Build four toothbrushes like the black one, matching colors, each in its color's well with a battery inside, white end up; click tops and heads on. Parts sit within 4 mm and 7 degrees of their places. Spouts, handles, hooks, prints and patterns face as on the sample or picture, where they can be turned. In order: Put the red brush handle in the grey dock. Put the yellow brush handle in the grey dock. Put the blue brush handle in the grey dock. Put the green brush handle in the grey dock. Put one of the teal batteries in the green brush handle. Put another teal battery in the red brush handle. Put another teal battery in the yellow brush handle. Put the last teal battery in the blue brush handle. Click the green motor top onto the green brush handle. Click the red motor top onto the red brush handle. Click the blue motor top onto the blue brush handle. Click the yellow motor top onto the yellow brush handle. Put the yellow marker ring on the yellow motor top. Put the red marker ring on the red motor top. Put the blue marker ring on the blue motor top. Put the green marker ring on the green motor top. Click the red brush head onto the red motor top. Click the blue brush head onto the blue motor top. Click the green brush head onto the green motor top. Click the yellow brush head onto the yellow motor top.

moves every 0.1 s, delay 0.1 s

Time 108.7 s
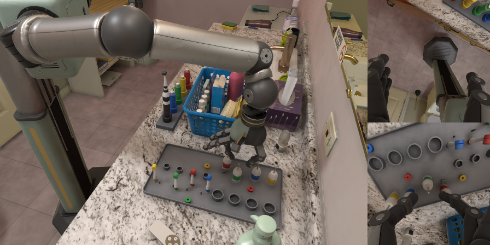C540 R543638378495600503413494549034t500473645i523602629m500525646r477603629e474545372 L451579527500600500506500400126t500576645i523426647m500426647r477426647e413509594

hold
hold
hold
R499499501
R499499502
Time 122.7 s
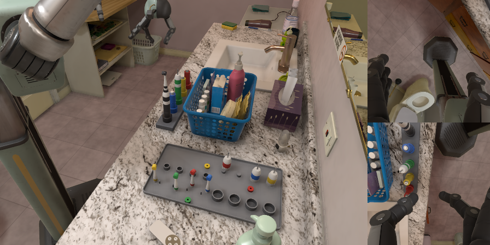C540 R479593485496600501401496515035t500473645i523601631m500525646r477603629e473508410 L415579521501600500542500409126t500576645i523426647m500426647r477426647e356509569

R539509453500502500500e507506464
R541511451500502500500e508508465
R540511451500503500500e506508467
R540510451500503500500
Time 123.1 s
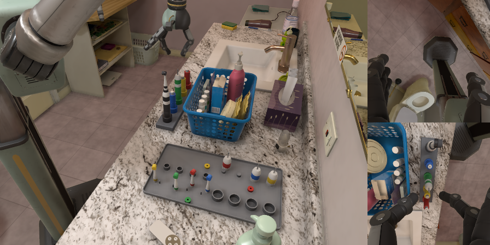C540 R496597465496600502402496518035t500473645i523601631m500525646r477603629e475509394 L415579521500600500542500409126t500576645i523426647m500426647r477426647e356509569

R539510450500503500500
R539510450499503500500
R538511449499503500500
R536511448499503499500
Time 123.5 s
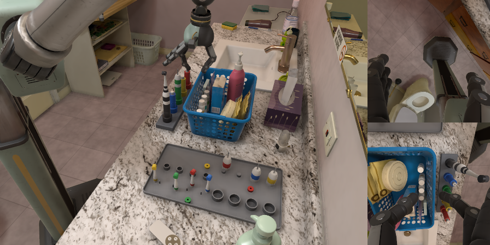C540 R514601443495600502403495522035t500473645i523601631m500525646r477603629e476514381 L415579521500600500542500409126t500576645i523426647m500426647r477426647e356509569

R533510447500503499500
R531509445500503500500
R527510442499503500500
R522511442499503499500e497509479
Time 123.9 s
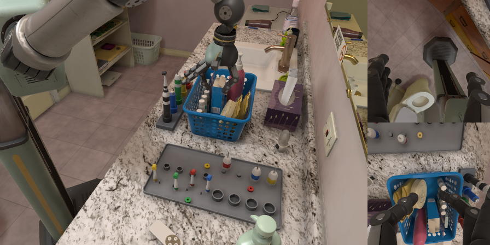C540 R529606420495600502404495526035t500473645i523601631m500525646r477603629e477519370 L415579521500600500542500409126t500576645i523426647m500426647r477426647e356509569

R516515445499503499500e497512477
R511521449e500520476
R508532459500502500500e504525480
R505541472500502500500e507530484
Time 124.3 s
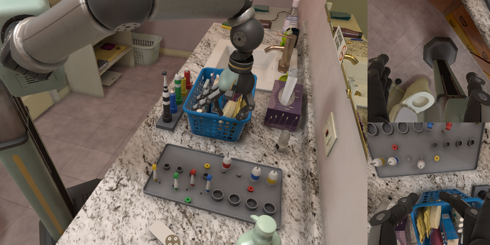C540 R536614396495600502405495530035t500473645i523601631m500525646r477603629e476525359 L415579521500600500542500409126t500576645i523426647m500426647r477426647e356509569

R503547485499502499500e510535488
R500547495e511536492
R498535499e508527496
R498523500500501500500
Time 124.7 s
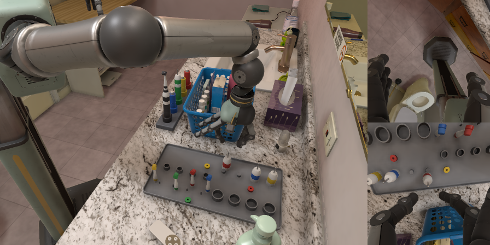C540 R538634390495600501405495532035t500473645i523601631m500525646r477603629e479539353 L415579521500600500542500409126t500576645i523426647m500426647r477426647e356509569

R498510501
hold
hold
R499499500
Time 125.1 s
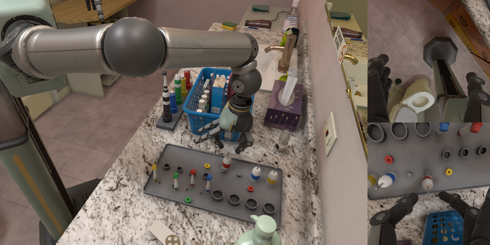C540 R537638391495600501406495533035t500473645i523601631m500525646r477603629e480543353 L415579521500600500542500409126t500576645i523426647m500426647r477426647e356509569

R499500500
R499506500e502506500
R498513500e503513498
R498520499500500499500e503515498
R498523500e504516500
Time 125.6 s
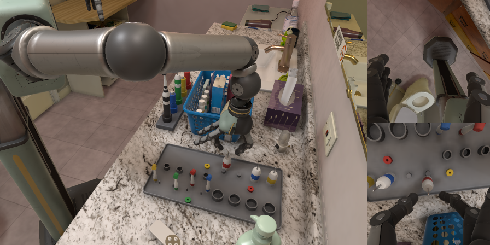C540 R537642391495600501406495533035t500473645i523601631m500525646r477603629e481546352 L415579521500600500542500409126t500576645i523426647m500426647r477426647e356509569

R499520500e503514500
R499514500t500502500i500502498m500499500e503511501
R499507500t500505500m500495500
R499502501t500505500
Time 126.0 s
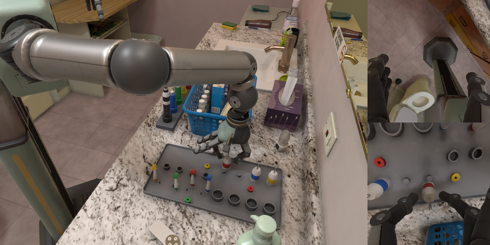C540 R537651390496600501406496533034t500474645i523600631m500525646r477603629e482552351 L415579521500600500542500409126t500576645i523426647m500426647r477426647e356509569

Rt500505500m500495500
R498499500t500505500m500495500
Rt500505500m500495500
Rt500505500m500495500
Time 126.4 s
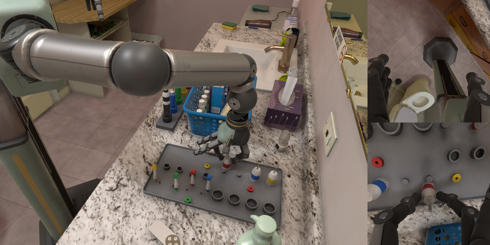C540 R537651391496600502406496533023t500479645i523600632m500519646r477603629e482553352 L415579521500600500542500409126t500576645i523426647m500426647r477426647e356509569

Rt500505498m500492497
R499498500t500517493i500500499m500475488r500497502
R499491500t500527486i500497503m500461476r500494505
R499481501t500530483i500494504m500458472r500494505
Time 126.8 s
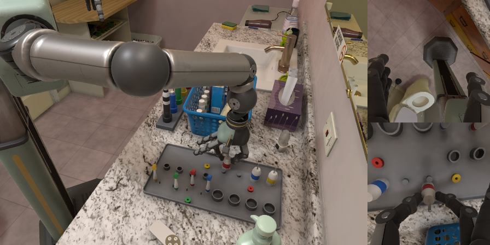C540 R537651390496600502406496533018t500481645i523599632m500517646r477602630e482552351 L415579521500600500542500409126t500576645i523426647m500426647r477426647e356509569

R499466501t500530483i500494504m500458472r500494505
R498453501t500529484i500494504r500494505
R498443501i500493504r500493505
R499439503i500493504m500457472r500494504e495470507
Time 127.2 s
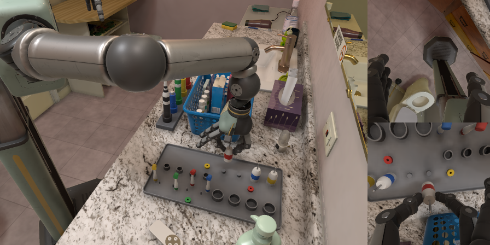C540 R537638391496600502406496533016t500483644i523592638m500516646r477594636e480548350 L415579521500600500542500409126t500576645i523426647m500426647r477426647e356509569

R497441511i500493504e495460515
R494448520i500493504r500496503e495459520
R490459533i500493504r500496503e498467523
R486470545e502474527
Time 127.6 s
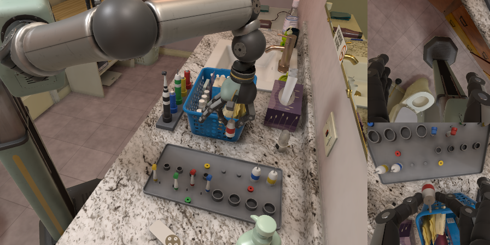C540 R536614395497600502406496533016t500483644i523584642m500516646r477588640e477533354 L415579521500600500542500409126t500576645i523426647m500426647r477426647e356509569

R484480553r500501499e503476532
R483485559e504480535
R482488560e506486536
R482488561e504483540
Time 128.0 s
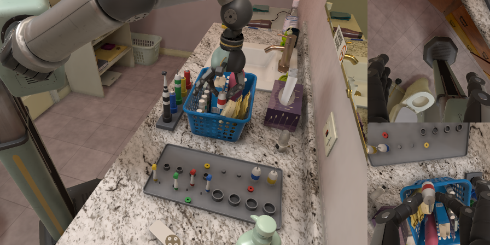C540 R530604417496600501406496533016t500483644i523579645m500516646r477585643e478523366 L415579521500600500542500409126t500576645i523426647m500426647r477426647e356509569

R482488560e502484542
R482488560e502488544
R483488560
R483487560
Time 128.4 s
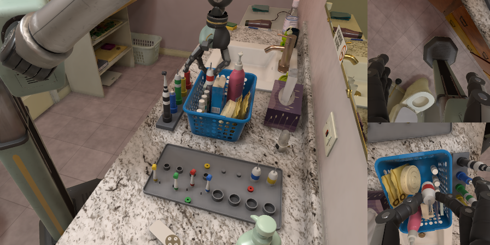C540 R523599443496600501406496533016t500483644i523579645m500516646r477584643e479516384 L415579521500600500542500409126t500576645i523426647m500426647r477426647e356509569

R483488560e495491550
R483488560e490490553
R483487559e488495554
R482488560
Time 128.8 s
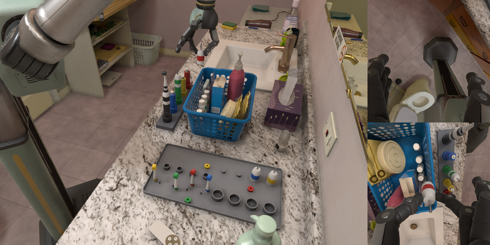C540 R516595470496600501406496533016t500483644i523579645m500516646r477584643e477512405 L415579521500600500542500409126t500576645i523426647m500426647r477426647e356509569

R483490558
R484494556
R486505547
R489518535
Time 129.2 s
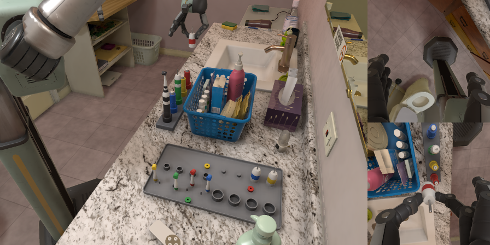C540 R508591496495600501406495532016t500483644i523579645m500516646r477584643e470514430 L415579521500600500542500409126t500576645i523426647m500426647r477426647e356509569

R493533522
R497544511
R499550503
R499548500
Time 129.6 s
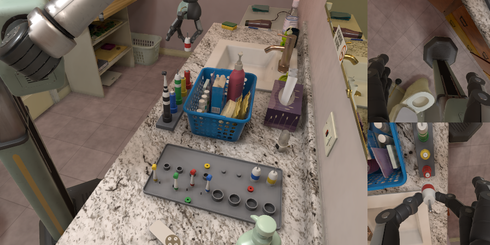C540 R505604508495600501406495533016t500483644i523579645m500516646r477584643e471523439 L415579522500600500542500409126t500576645i523426647m500426647r477426647e356509569

R499537499500500499500
R498523498
R498510498
R499502498
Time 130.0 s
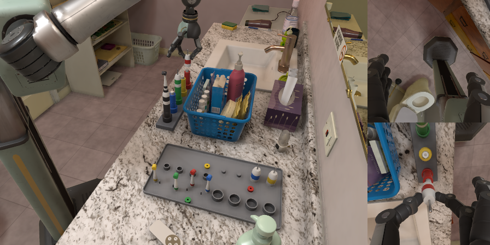C540 R505621508496600501406496533016t500483644i523579645m500516646r477584643e477532439 L415579521500600500542500409126t500576645i523426647m500426647r477426647e356509569

hold
hold
R499500497501500501500
R498502496501500502500
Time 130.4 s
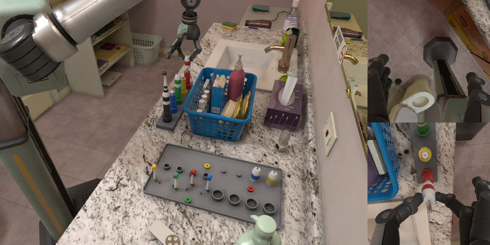C540 R505622508496600501406496533016t500483644i523579645m500516646r477584643e477532439 L415579521500600500542500409126t500576645i523426647m500426647r477426647e356509569

R499502496
R499502497
R499503498
R499504499
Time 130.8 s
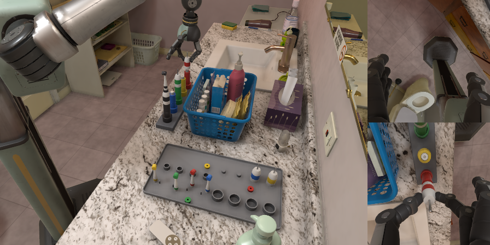C540 R505623508494600502406494532016t500483644i523579645m500516646r477584643e478533438 L415579521500600500542500409126t500576645i523426647m500426647r477426647e356509569

R500507499
R500510498
R500510498
R500508498
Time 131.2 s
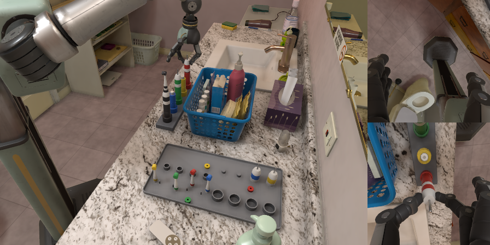C540 R505626508494600502406494533016t500483644i523579645m500516646r477584643e479535438 L415579522500600500542500409126t500576645i523426647m500426647r477426647e356509569

R499511498
R499515498
R500517498
R500519498
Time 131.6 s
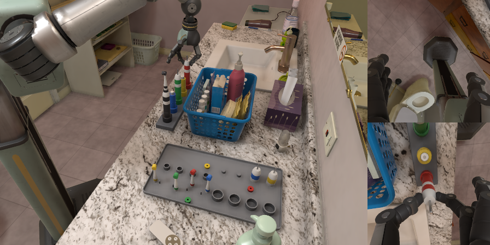C540 R505627508495600503406494533016t500483643i523579645m500517645r477584643e479536438 L414579521501600500542500409126t500576645i523426647m500426647r477426647e356509569

R499519497
R499518497
R499512497
R499506497
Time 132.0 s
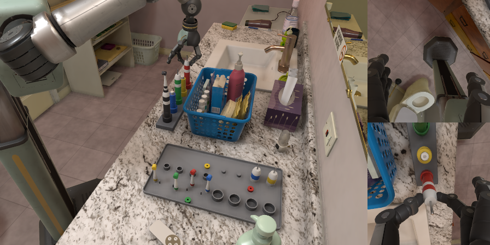C540 R505627508495600503406494533016t500485642i523579645m500518645r477584643e479536438 L414579521501600500542500409126t500576645i523426647m500426647r477426647e356509569

R499501498
R498497498
R498496497
R498495497
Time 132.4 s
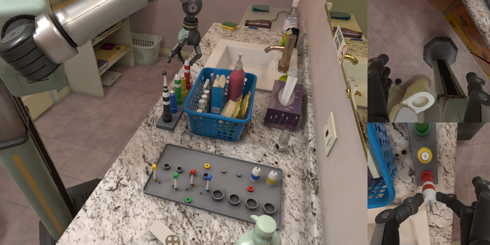C540 R505627508494600502406494533016t500484643i523579645m500517645r477584643e479535438 L415579522500600500542500409126t500576645i523426647m500426647r477426647e356509569

hold
hold
hold
R500499499
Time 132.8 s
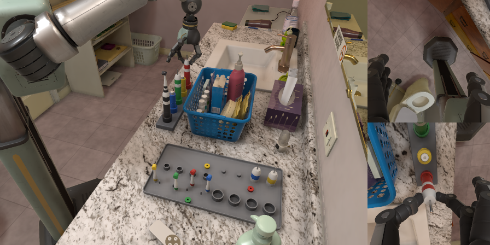C540 R505626507494600502406494533016t500484643i523579645m500517645r477584643e479535438 L415579521500600500542500409126t500576645i523426647m500426647r477426647e356509569

Rt500522490m500466482r500504498
R499501498t500508497m500487496r500501499
R499502497t500499500m500500501r500499500
Rm500500499r500499501
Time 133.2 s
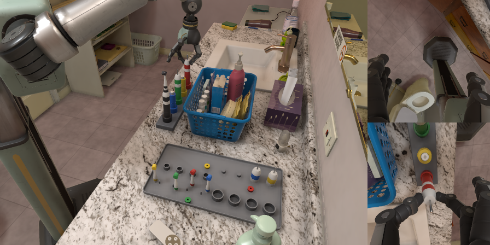C540 R505626508494600502406494533017t500483643i523579645m500517646r477585642e479535438 L415579522500600500542500409126t500576645i523426647m500426647r477426647e356509569

R499500498m500500499
Rt500500499m500500499
R499500499t500497500i500504498m500502500r500503499
Rt500493500i500511494m500505500r500508495
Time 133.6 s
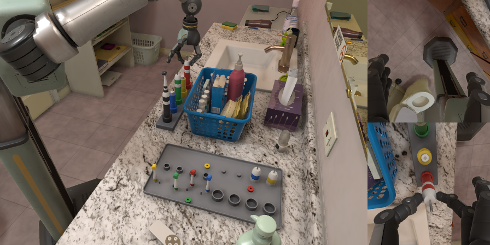C540 R505626507494600502406494533021t500481644i523579645m500520646r477585643e479535437 L415579521500600500542500409126t500576645i523426647m500426647r477426647e356509569

Rt500492501i500514492m500506500r500512492
R499499498t500494501i500513491m500504501r500508494
R499497498t500497501i500512492r500510492
R500490498i500510492
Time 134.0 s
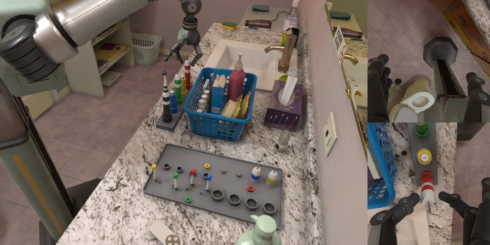C540 R505626507494600502406494533033t500474644i523591638m500525646r477594637e479535437 L415579521500600500542500409126t500576645i523426647m500426647r477426647e356509569

R500481498i500507494r500506495
R500467498500502500500i500504496r500504497
R500455496500505500500
R503454488500506500500
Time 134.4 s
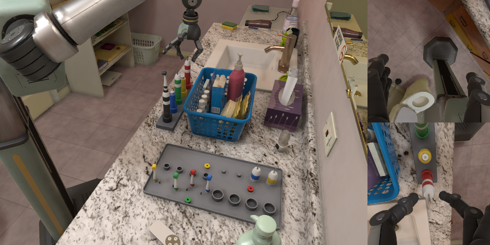C540 R505616507494600502406494535035t500473645i523601630m500525647r477602630e476528437 L415579521500600500542500409126t500576645i523426647m500426647r477426647e356509569

R507461478500506500500r500501499e494477485
R513475465500507500500r500502498e499477474
R518487454500509500500e507484464
R521498445500510500500e514494457
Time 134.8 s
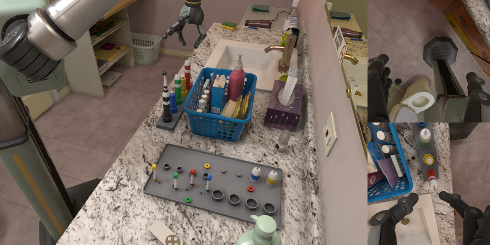C540 R508602499495600503410494542035t500473645i523602629m500525647r477601631e475520429 L415579522500600500542500409126t500576645i523426647m500426647r477426647e356509569

R523505441499511500500e515500454
R523508439499513500500e513503454
R523508440500513500500e510504455
R523508440500513500500
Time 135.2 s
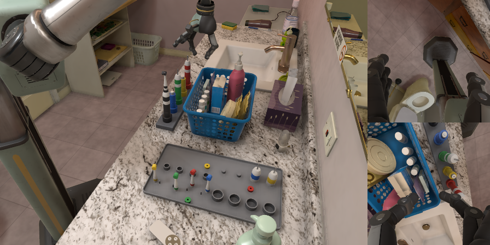C540 R519603475496600503418495557035t500473645i523602629m500525647r477601631e481519408 L415579521500600500542500409126t500576645i523426647m500426647r477426647e356509569

R523508440499514500500
R523508440499515500500
R523508440500514500500
R523508440500514500500
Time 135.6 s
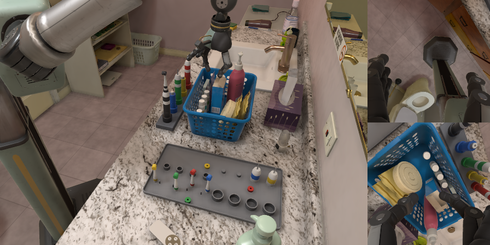C540 R529607449496600504432495573035t500473645i523602629m500525647r477601631e484522389 L415579521500600500542500409126t500576645i523426647m500426647r477426647e356509569

R523508441499514499500e498507472
R524508440499514499500e499509475
R523507442499514500500e500513477
R523507441499513500500e501513482
